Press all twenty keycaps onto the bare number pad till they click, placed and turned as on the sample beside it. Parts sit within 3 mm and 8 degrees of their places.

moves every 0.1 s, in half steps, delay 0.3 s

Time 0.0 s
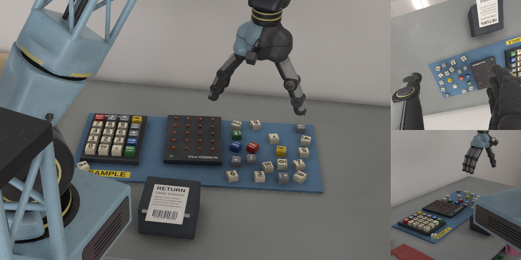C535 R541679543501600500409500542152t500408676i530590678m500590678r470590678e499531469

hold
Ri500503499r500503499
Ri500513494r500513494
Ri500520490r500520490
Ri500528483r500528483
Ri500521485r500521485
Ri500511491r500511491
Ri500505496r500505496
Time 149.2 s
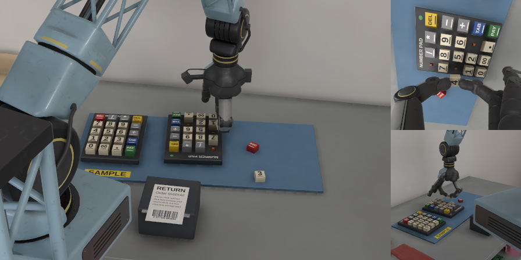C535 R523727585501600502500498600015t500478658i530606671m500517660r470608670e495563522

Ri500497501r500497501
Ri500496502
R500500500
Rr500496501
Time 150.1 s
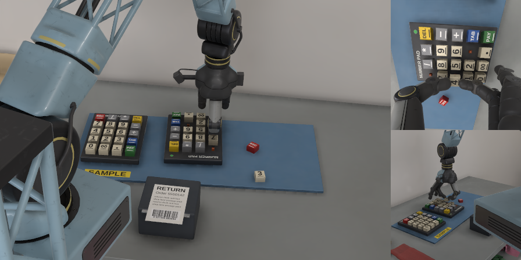C535 R521728585500600502504498600015t500478659i530595676m500516660r470596675e495563523

R500516500
hold
R500502500
hold
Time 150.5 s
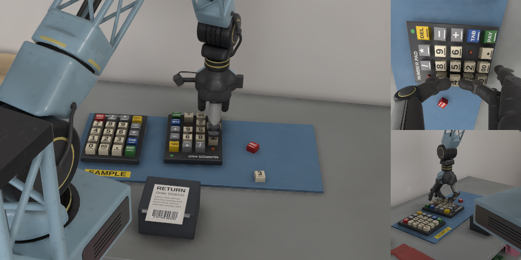C535 R521731585500600502504498600015t500478659i530595676m500516660r470595676e495566524

hold
Rt500505498m500492496
R500504500t500500499m500499500
Rt500499500m500501500
hold
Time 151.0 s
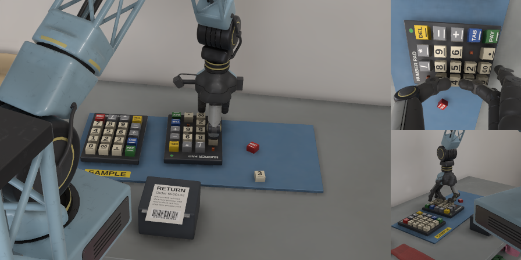C535 R521731585500600502504498600015t500478658i530595676m500517660r470595676e495566524

Rt500498501m500502500
R500500500i500502499m500503500r500502499
R500492500t500495500m500506500
R500484503t500494501
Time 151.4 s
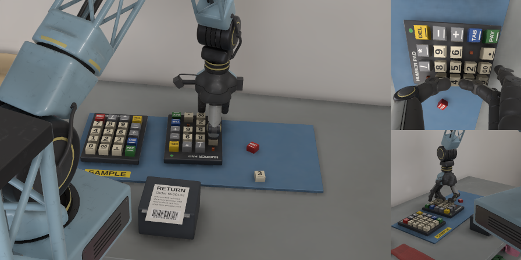C535 R521731585500600502504498600016t500478658i530595676m500517660r470595676e495566525

R501482511506500499500t500497500i500509496r500509496
R501490521511500499500t500501500i500517490m500501500r500518490
R503500525513500500500i500518489r500520488
R501506524511500499500i500515489r500517488
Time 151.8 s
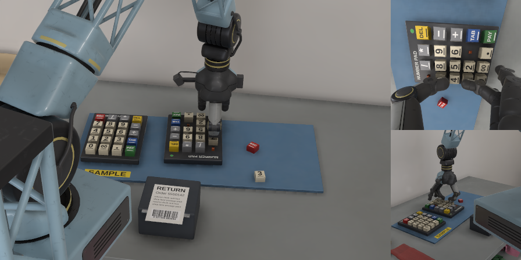C535 R521729586500600503504497600026t500473658i530598675m500522660r470599674e495564523

R502520514i500513490r500511492
R500532500r500507494
R501534493i500506495
R499534494
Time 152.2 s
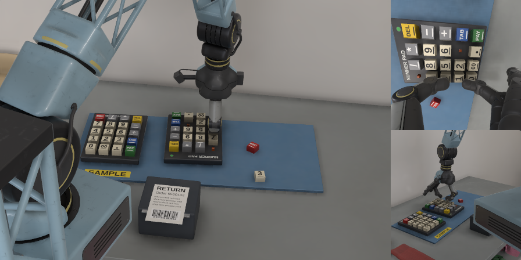C535 R521730591501599510504490599024t500475658i530619662m500523660r470621660e496566523

R500532497t500498504i500501499
Rt500497506m500499501r500503497
Rr500503497
Rt500496507r500503498
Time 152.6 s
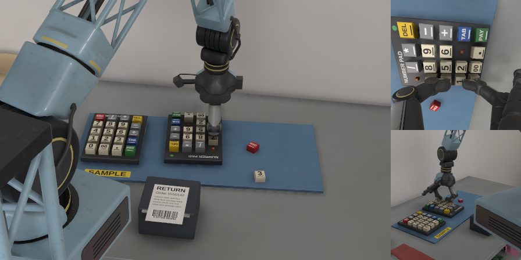C535 R521732590501600510504490599022t500478654i530624657m500523659r470619662e497567524

R500526500t500491508m500502502r500506495
R500500500t500490509r500505496
R501476498t500489509r500504496
R513470490502508501500t500489508
R528474481500520500500t500494502m500501499
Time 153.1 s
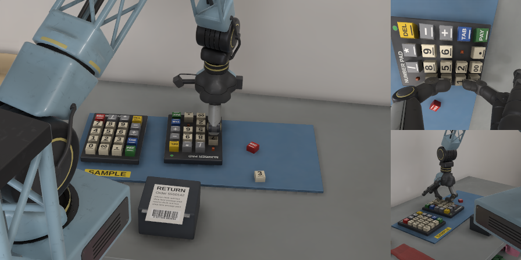C535 R521732590501600509504491600022t500478654i530624657m500523659r470622660e496566524

R554482471496538502500t500502497i500501500
R574488459493552502500t500504495
R587508452492560504500t500504496
R583534454492560504500
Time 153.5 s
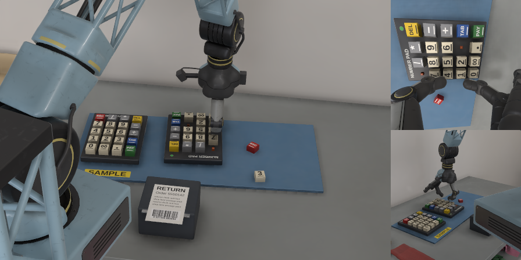C535 R524727588502600509510491599035t500467663i530624657m500525661r470624657e496563521

R564546465493546502500
R540542476497528500500t500501500i500502498
R519524489498514499500
R505510497
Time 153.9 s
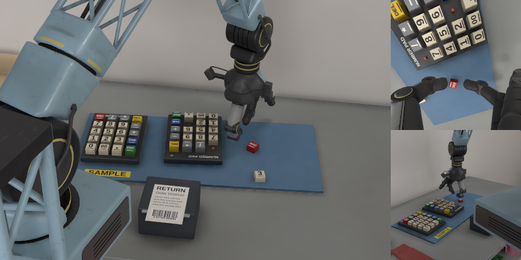C535 R542730578501600502553497585031t500471658i530623659m500526660r470625657e501568522

hold
hold
hold
R500502500
